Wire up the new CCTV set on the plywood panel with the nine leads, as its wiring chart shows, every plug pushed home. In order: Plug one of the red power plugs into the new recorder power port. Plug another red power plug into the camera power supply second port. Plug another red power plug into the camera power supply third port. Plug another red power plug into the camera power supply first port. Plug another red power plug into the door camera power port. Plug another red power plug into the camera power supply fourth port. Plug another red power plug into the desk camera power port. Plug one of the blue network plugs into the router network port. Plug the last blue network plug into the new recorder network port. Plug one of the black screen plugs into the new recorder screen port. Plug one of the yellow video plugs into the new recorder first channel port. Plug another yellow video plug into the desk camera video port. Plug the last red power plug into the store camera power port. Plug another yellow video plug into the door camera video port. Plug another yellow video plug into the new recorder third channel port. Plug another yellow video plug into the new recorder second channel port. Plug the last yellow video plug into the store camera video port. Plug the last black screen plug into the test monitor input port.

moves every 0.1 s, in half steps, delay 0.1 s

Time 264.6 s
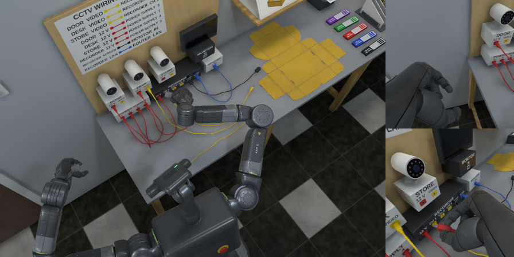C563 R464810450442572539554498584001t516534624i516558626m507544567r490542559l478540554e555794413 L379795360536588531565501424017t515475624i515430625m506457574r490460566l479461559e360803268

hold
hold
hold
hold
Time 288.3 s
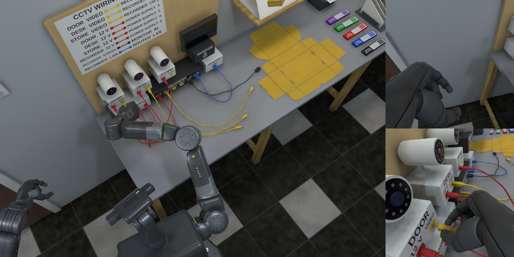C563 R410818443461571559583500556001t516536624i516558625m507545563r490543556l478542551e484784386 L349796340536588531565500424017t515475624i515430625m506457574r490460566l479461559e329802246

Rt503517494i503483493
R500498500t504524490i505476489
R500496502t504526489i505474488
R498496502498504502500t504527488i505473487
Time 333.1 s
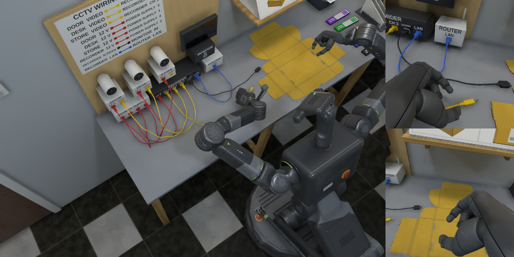C563 R629796499455588485468500595014t515526625i515567625m506543574r490540566l479539560e719803470 L556848478536571561586500449016t515475625i515432625m507456574r490460566l479461560e503790388

L517518535492500505500
L523526542491502507500
L519526539490500505500t500496500i499502500
L512526525494500502500t500491500i500508500e525506536
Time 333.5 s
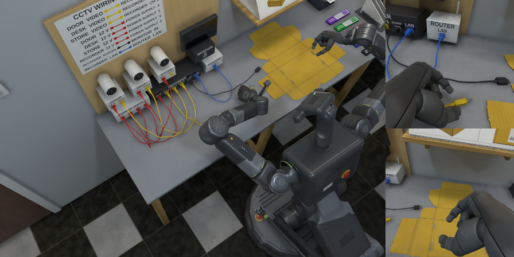C563 R629796500455588485468500595014t515526625i515567625m506543574r490540566l479539560e719803470 L559853485534575556586500448016t515475625i515432625m507456574r490460566l479461560e508790396

L507524509t500498500i500505500
L502514500t501492498i501508498m500500499l500500499
Lt500498500i500502500m499500500l500500499
Lt499497500i500503500
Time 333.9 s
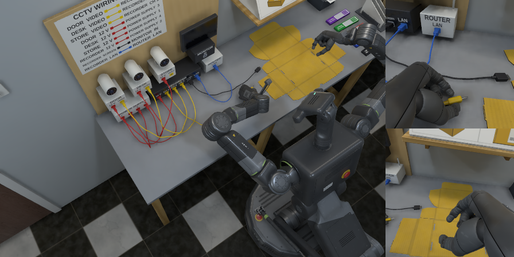C563 R629796499455588485468500595014t515526625i515567625m506543574r490540566l479539560e719803470 L561856488534576555586500448004t516467624i516440624m507456574r490460566l479461559e511792400

L498502498t498498501m500500501
Lt499496499i501503499
Lt500487496i502512496m500500497r500500498l500499498
Lt501479491i504520492r500500497
Lt500478491i503520491m500500497l501500497
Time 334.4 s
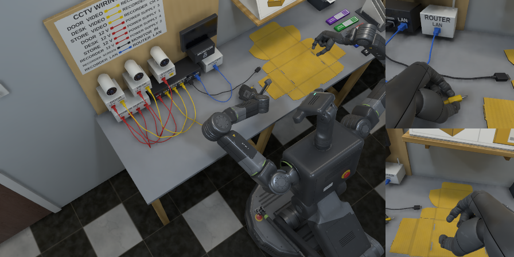C563 R629796499455588485468500595014t515526625i515567625m506543574r490540566l479539560e719803470 L561857488534576555586500448001t517465624i516442625m506456574r490460565l479461558e511792401

Lt500478491i502521491m500500497r500500497l501500498
Li503521491m500500497r500500497l501500498
Lm500500497l500500498
Lm500500497r499500497l500500498
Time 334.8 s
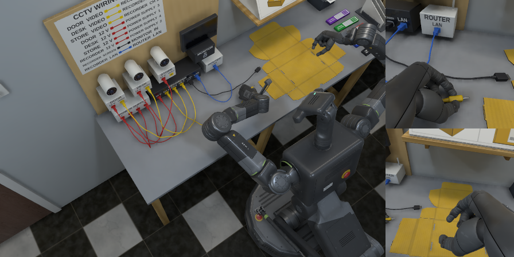C563 R629796499455588485468500595014t515526625i515567625m506543574r490540566l479539560e719803470 L561857488534576555586500448000t517464624i521443625m506456569r491460561l479460555e511792401

hold
Lm500500497r500499497l500499498
L498494496
L498472496t501479492i503520491m500500497l500499498
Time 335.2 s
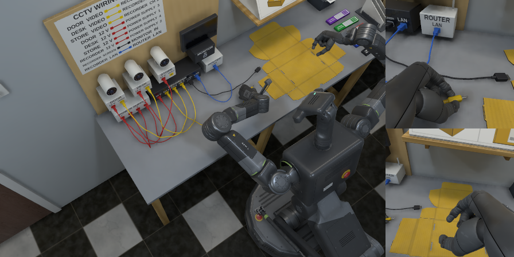C563 R629796499455588485468500595014t515526625i515567625m506543574r490540566l479539560e719803470 L561857488534576555586500448000t517464624i516443625m506456565r490459558l479460553e511792401

L495444492500498502500t502480492m500499498r499499499
R500496496 L490422475502490502500t502488496i497513495l500499499
L480416455502484500500t507495498i489506497m500499499r500499499e500446456
L469420440502478500500t506497499i491504498r500498499
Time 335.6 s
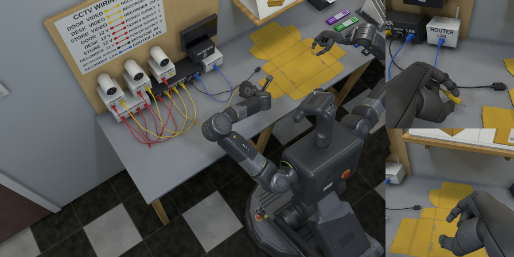C563 R629796499455588485468500595014t515526625i515567625m506543574r490540566l479539560e719803471 L559845485531576557588501452000t509461622i522444625m506455563r490458556l478459551e511786397

L460426431502472500500t505491497i499509496
L452434428502468500500t500485495i502513495
L446444430502466500500t500482494i503516493
L436458433502464500500t501480493i503519492e494476446
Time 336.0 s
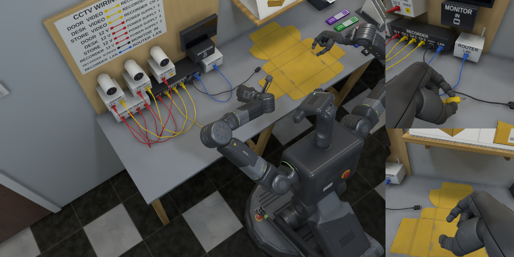C563 R629796499455588485468500595014t515526625i515567625m506543574r490540566l479539560e719803471 L550830471519575563596501471000t512464623i517443625m506455562r490457556l478458551e509776385

L431472437502462500500t503479492i503521491e492482450
L427482442502462500500t504480492
L425488446502462500500i503520491
L424490448502462502500t507482494
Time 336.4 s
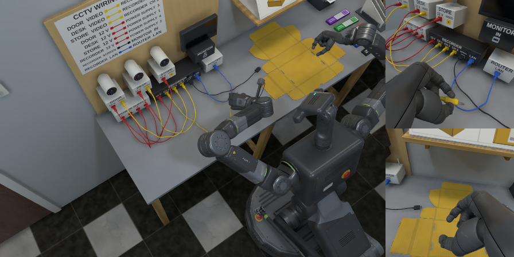C563 R629796499455588485468500595014t515526625i515567625m506543574r490540566l479539560e719803470 L535825459501574567600501497000t505462622i516445624m506455562r490457556l478458551e507773373

L422490450502462502500t508484494i503517492
L418488456502462502500t509487496i500511495e489502465
L411484469502464500500t514488497i499509496e492504471
L405482488502464500500t513490498i499507497e491508483
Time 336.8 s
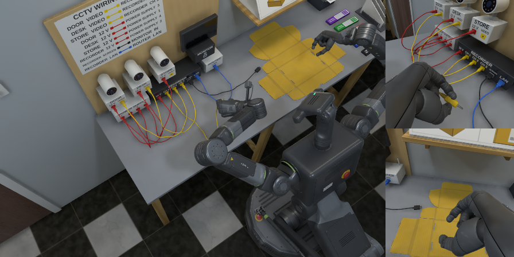C563 R629796499455588485468500595014t515526625i515567625m506543574r490540566l479539560e719803470 L518823450483573567597502524000t502461621i519447623m506455562r490457556l478458551e504774365

L402482506502468502500t512496500i498502499e494508496
L404482524502472502500t508496499
L405480536502476502500t504493498i501508497
L407480544502478500500t500488496i502512495
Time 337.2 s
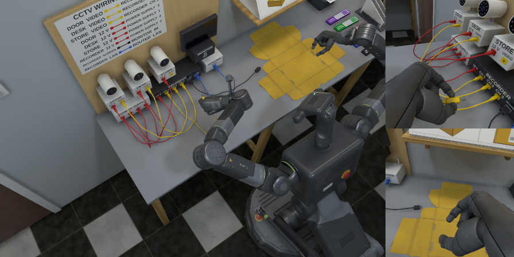C563 R629796499455588485468500595014t515526625i515567625m506543574r490540566l479539560e719803470 L497819453468572562590501544001t511465623i516443625m506455562r490457556l478458551e502776364

L411482547502480500500t500482494i503517493
L418486555502484502500t501480493i503519492
L426494558502488502500t504479492i504520491
L443506559e512512555
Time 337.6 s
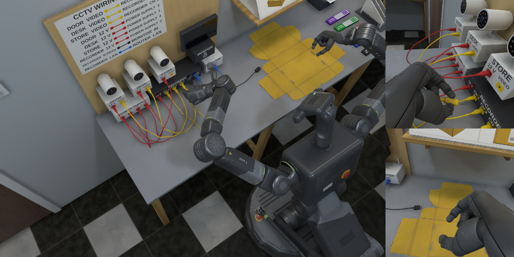C563 R629796499455588485468500595014t515526625i515567625m506543574r490540566l479539560e719803470 L478816463460571558583501556000t504463622i516446624m506455562r490457556l478458551e503778372

L458510556502498502500t513479493i503517492
L472506546t515480494i503515493
L481500534t514482495i501513494
L489498515t513486496i497511495
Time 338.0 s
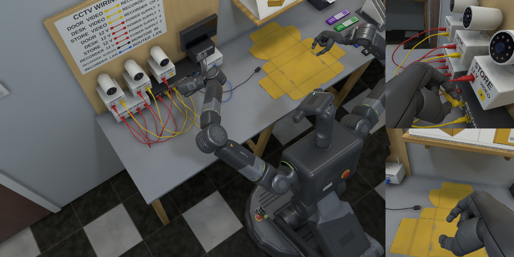C563 R629796500455588485468500595014t515526625i515567625m506543574r490540566l479539560e719803471 L469818474459571557582501558000t504458621i522449623m506455562r490457556l478458551e505780382

Lt513491499i497508497
L502500498t513497501i499503499
L502500498t511497501i499502500m500501502r500501501l500500501
Lm500501503r500501503l501501502
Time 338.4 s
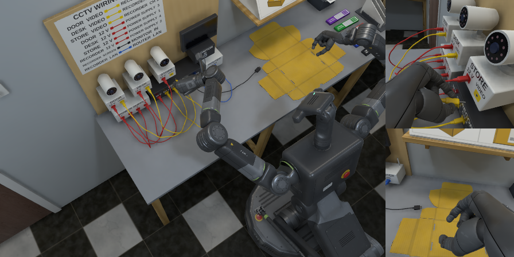C563 R629796499455588485468500595014t515526625i515567625m506543574r490540566l479539560e719803471 L468818475459571558582501558001t509465624i516443625m506455562r490457556l478458551e506781384

Lm500501504r500501503l501501503
Lm500500503r500501503
Lt502495498i501505498m500500503l500501502
Lt502495499i501504499r500501502
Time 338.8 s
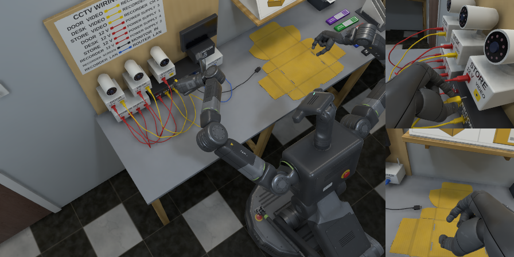C563 R629796499455588485468500595014t515526625i515567625m506543574r490540566l479539560e719803471 L468818475459571558582501558001t513465625i516442626m506456567r490459560l479459554e506781384

Lt502496499m500500503l500501502
Li500503499r500500502
Lm500500502r500500502l501500502
Lt501497499i500503499m500500502r500500502
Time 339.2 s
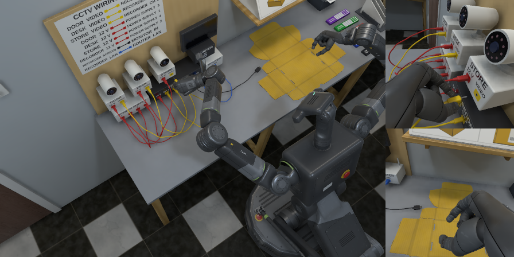C563 R629796499455588485468500595014t515526625i515567625m506543574r490540566l479539560e719803471 L468818475459571558582501558002t514465625i516441626m506456570r490459562l478461556e506781384

hold
L496496500500504498500m500500502r500500501l500500501
L491494509498510498500
L487494513498512496500t500496499
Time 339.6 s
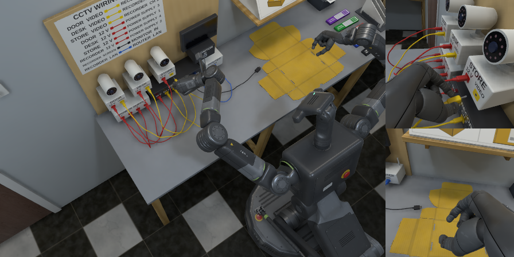C563 R629796499455588485468500595014t515526625i515567625m506543574r490540566l479539560e719803471 L468818476460571558583500556002t514466625i516441626m506456572r490459563l479460557e506781384

L487494513498512496500i501504499
L491494507500510498500t500495499m500500499
L494496500
Ll500500499
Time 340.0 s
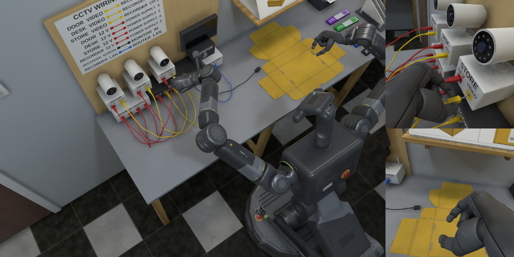C563 R629796499455588485468500595014t515526625i515567625m506543574r490540566l479539560e719803471 L466818479466573560587500549002t513465625i516441626m506456572r490459564l479460558e505782384

L500498498500500500500t501496499
Lt501497499i500503499
Ll501500501
L498498498m500500501
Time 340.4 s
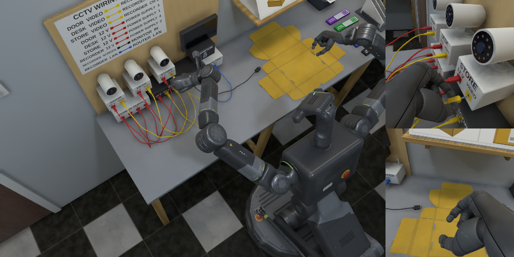C563 R629796499455588485468500595014t515526625i515567625m506543574r490540566l479539560e719803471 L466818479466573560587500549002t513465625i516441626m506456572r490459564l478460557e505782384

L496498498t501496499
L496498500t501494499i501505499m500501500
L496498502i501506498m500500498r500500499l500500499
L496498504m500500497r500500498l500500498
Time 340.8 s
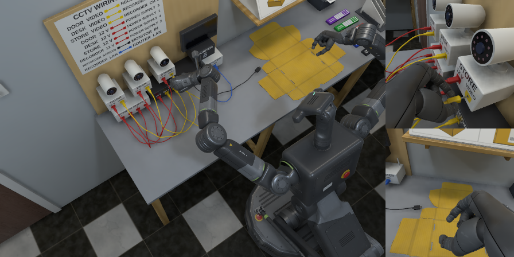C563 R629796499455588485468500595014t515526625i515567625m506543574r490540566l479539560e719803471 L465818479466573560587500549001t513465625i516441626m507457572r490459564l479460558e505782384

L496498502i501505499
L498498502t501495498i500503499
L498498502t501496499m500500501
Li500503499r500500501l500500501
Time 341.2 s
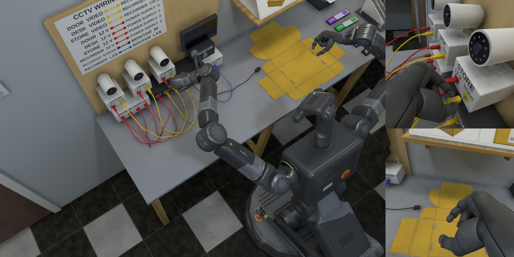C563 R629796499455588485468500595014t515526625i515567625m506543574r490540566l479539560e719803471 L465818480466573560587500549001t513465625i516442626m507456569r490459562l479460556e505783385

hold
Lt502494499i501504499
Lt502495499
Lt501496499
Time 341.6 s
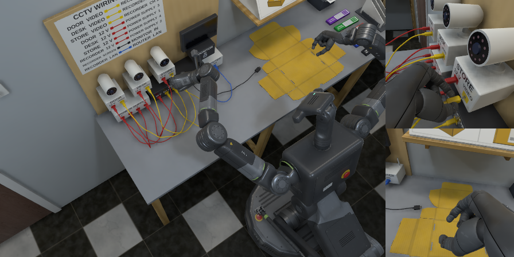C563 R629796499455588485468500595014t515526625i515567625m506543574r490540566l479539560e719803471 L465818480466573560587500549001t513465625i516441626m507456571r490459563l479460557e505783385

Lt501497499i500503499
L500496500m500500501
L500494502502496498500t502491497i501509497
L498494506504490494500t503481493i503518493m500500499r500500499l500500499
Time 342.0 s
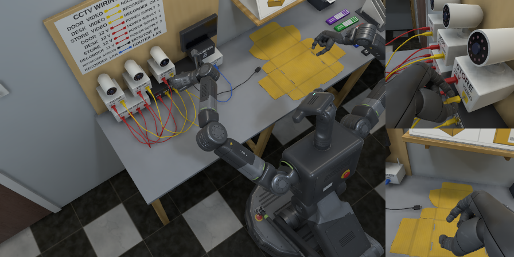C563 R629796499455588485468500595014t515526625i515567625m506543574r490540566l479539560e719803471 L465817481466573560587500549002t513465625i516441626m507456571r490459563l479460557e505783386

L499496508505486492500t504471488i505528487m500500497r500500497l500499498
L497498508505484490500t505469486i506531485
L497498510507484489500m500500497r500500497l501499498
L497498510507484489500i506531484m500500497r500500497l501499498
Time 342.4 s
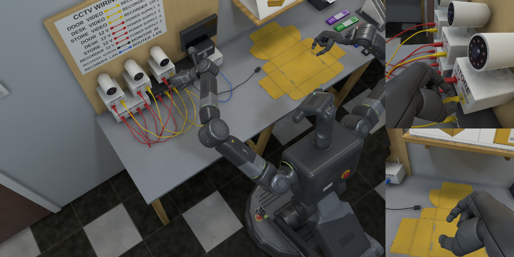C563 R629796499455588485468500595014t515526625i515567625m506543574r490540566l479539560e719803471 L464817482465573558581492558000t511462624i516443625m507456569r490459560l478460555e507784390

L497500512507488491500t509471487m500500497l500499498
L495502514504492494500i506530485m500500497r500499498l500500498
L495502514
Lt512471487m500499498r499499499l500499498
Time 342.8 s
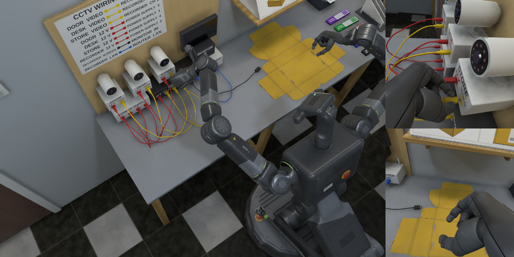C563 R629796499455588485467500595014t515526625i515567625m506543574r490540566l479539560e719803471 L464816483464573558575486565000t508462623i516443625m507456565r490459557l479459552e510785394

hold
L497502510502502500500r499499499
hold
hold
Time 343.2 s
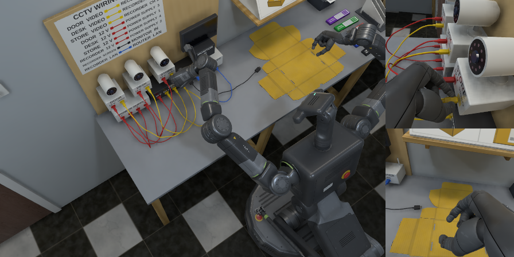C563 R629796499455588485468500595014t515526625i515567625m506543574r490540566l479539560e719803471 L463817484464573558575486565000t509462623i516443625m507455564r490458556l478458551e510785395

hold
L502498500t513471487m500500499
L504496494500500500500t510478491i504523490
Lt503492498i501508498m499500500
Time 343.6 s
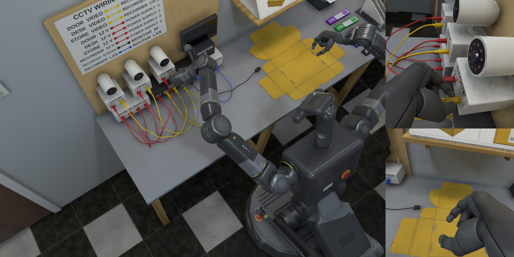C563 R629796499455588485468500595014t515526625i515567625m506543574r490540566l479539560e719803471 L463817484464573558575486565000t510462624i516443626m507455563r489458556l478458551e510785395

L502496496t498500500i499500500m500500501
Lt498501500i499499500
Lt499501499i499499499
Lt500502499i500499499
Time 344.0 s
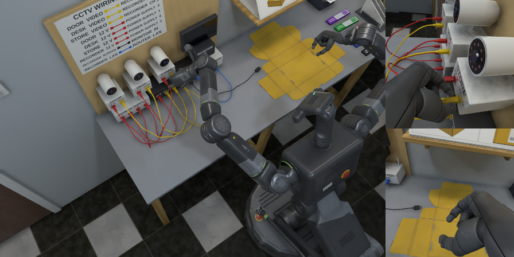C563 R629796500455588485468500595014t515526625i515567625m506543574r490540566l479539560e719803471 L464817484464573558575486565002t509464624i516440626m507455564r489458556l478458551e510785394

Lt501506500i499495499m500501501r500501501l500501501
Lt503509501i499491500m500501505r500501504l501502504
Lt504507501i499493500m499499504l500501503
Lt504504500i500498500m499500505r500501507l501502505
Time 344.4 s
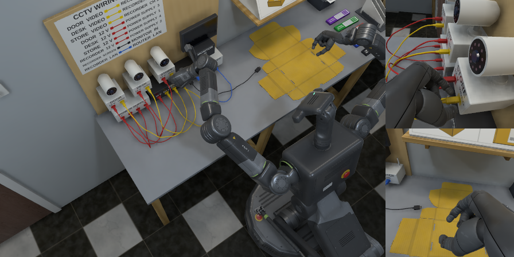C563 R629796499455588485468500595014t515526625i515567625m506543574r490540566l479539560e719803470 L464816483464573558575486565012t511471624i515433625m507456567r490459559l478459553e510785394

Lt503502500m500500504l500500503
Lt502501500m500500502r500501505l500500503
L500498496m500500502l500500502
Lm500500502
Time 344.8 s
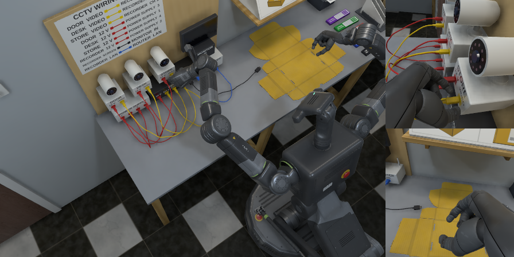C563 R629796499455588485468500595014t515526625i515567625m506543574r490540566l479539560e719803470 L464817483464573558575486565015t515474624i515432625m506456571r490460566l478460558e510785394

hold
Lm500500502l501500501
hold
Ll501501501
L507492487t500505500i500495500m500501501
L518482470
L534474453500502500500
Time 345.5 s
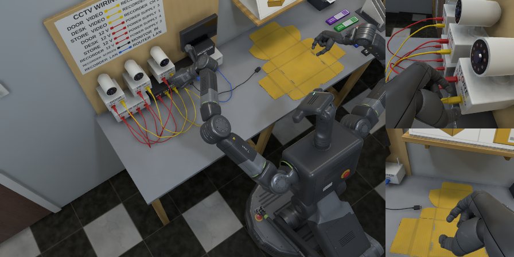C563 R629796500455588485468500595014t515526625i515567625m506543574r490540566l479539560e719803470 L465816482464573558575486565018t515476624i515430625m506456574r490460566l479461560e509784393

L556478441500508500500
L571490438500512500500
L582504441500516502500e485478433
L584510445500518502500
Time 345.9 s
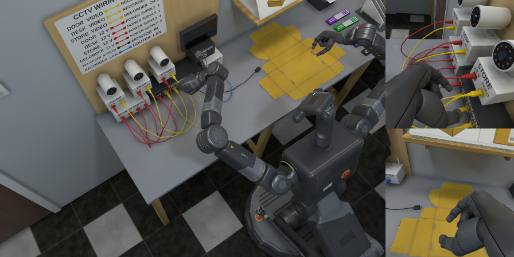C563 R629796499455588485468500595014t515526625i515567625m506543574r490540566l479539560e719803470 L477813470467573560579486560022t515479624i515427625m506457574r490460566l479461560e506779381

L582512445500518500500
L576512450500516500500
L567510457500514500500
L555508463500512500500
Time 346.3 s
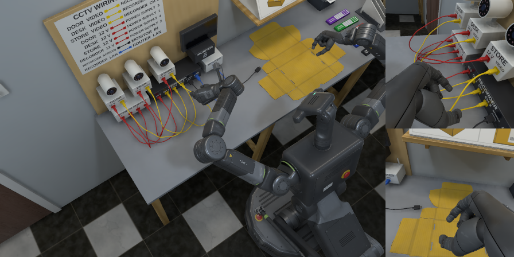C563 R629796499455588485468500595014t515526625i515567625m506543574r490540566l479539560e719803470 L494815460473572564586487550022t515479624i515427625m506457574r490460566l479461560e503777370

L544506470500510500500
L528502480498506500500
hold
L502500498500502498500
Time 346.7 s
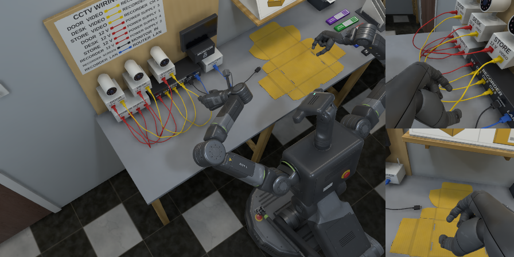C563 R629796499455588485468500595014t515526625i515567625m506543574r490540566l479539560e719803470 L502816455477572565589488545022t515479624i515427625m506457574r490460566l479461560e502776365

L500500498
hold
B500499500
B502492503
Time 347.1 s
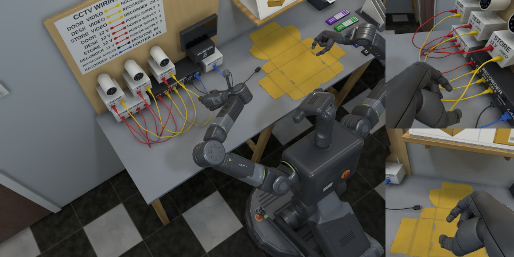C563 R629796499455588485468500595014t515526625i515567625m506543574r490540566l479539560e719803470 L502817455478572566589487544022t515479624i515427625m506457574r490460566l479461560e502776365

B506479509
B510465516
B512454520
B514447523
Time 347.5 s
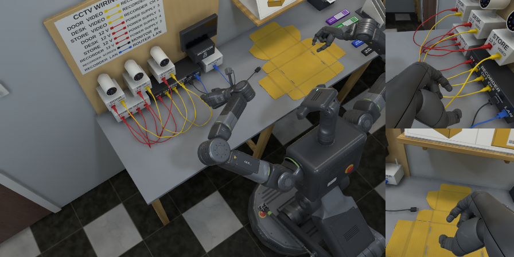C563 R631795507456588483464500593014t515526625i515567625m506543574r490540566l479539560e722803479 L506817459476572565587487547022t515479624i515427625m506457574r490460566l479461560e508776368

B515446523
B514450522
B512458519
B508470514
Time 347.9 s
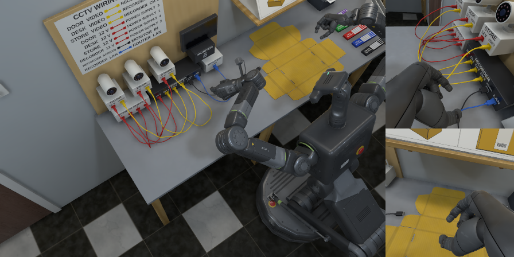C563 R637796526457588480458500591014t515526625i515567625m506543574r490540566l479539560e729803503 L516817469471572563584488553022t515479624i515427625m506457574r490460566l479461560e523776378

B504484507
hold
hold
hold
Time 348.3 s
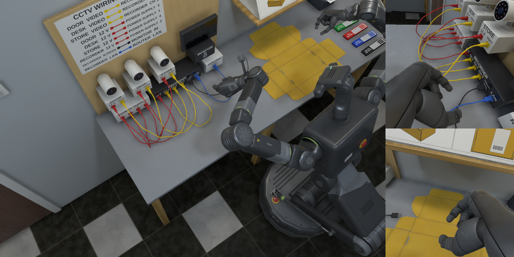C563 R638796530458588479456500590014t515526625i515567625m506543574r490540566l479539560e731802513 L517816471470572563583487555022t515479624i515427625m506457574r490460566l479461560e529777381

hold
hold
hold
hold
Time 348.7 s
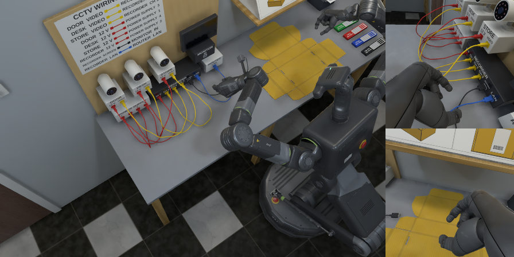C563 R638796530458588479456500590014t515526625i515567625m506543574r490540566l479539560e731803512 L518817471470572562583487555022t515479624i515427625m506457574r490460566l479461560e529776381

L502500498500502500500
L508504505500508500500
R500498498 L519510515500516502500
L530516524502526502500
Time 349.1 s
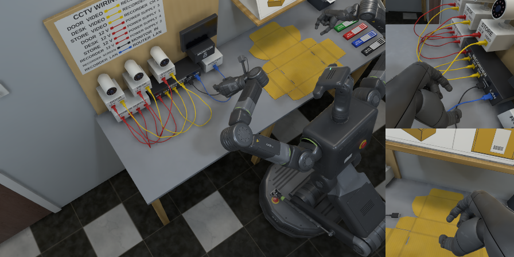C563 R638796530458588479456500590014t515526625i515567625m506543574r490540566l479539560e731803512 L519817472472572563585487552022t515479624i515427625m506457574r490460566l479461560e529777382

L538520529502532504500
L541520531502536504500
L541522533502536504500
L541524533502536504500
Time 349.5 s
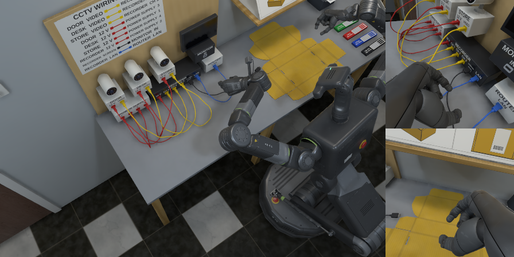C563 R638796530458588479456500590014t515526625i515567625m506543574r490540566l479539560e731803512 L527822479486571569595489530022t515479624i515427625m506457574r490460566l479461560e527779383

L541522533500536504500e493512507
L541522533500538504500e495512508
L541522535502536502500e493514509
L541524535502536502500e493518515
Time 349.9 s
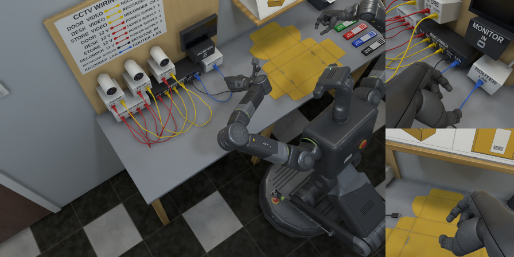C563 R638796530458588479456500590014t515526625i515567625m506543574r490540566l479539560e731803512 L537827487502570571600492504022t515479624i515427625m506457574r490460566l479461560e526782384

L541522535502536504500e493516513
L541522533502536504500
L541522533502536504500
L541520535502538504500
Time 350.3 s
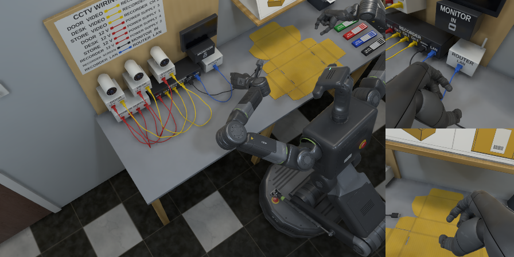C563 R638796530458588479456500590014t515526625i515567625m506543574r490540566l479539560e731803512 L546832495519570569598495479022t515479624i515427625m506457574r490460566l479461560e525785387

L541522537502536504500
L541522537502536502500
L541522537502536502500e500514528
L539522535502536504500
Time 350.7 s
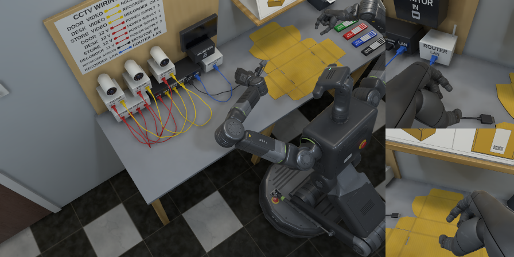C563 R638796530458588479456500590014t515526625i515567625m506543574r490540566l479539560e731803512 L555837503535570562589497454022t515479624i515427625m506457574r490460566l479461560e523789392

L537520531502534504500
L532520528502530502500
L526522524502524502500
L517528515500514502500
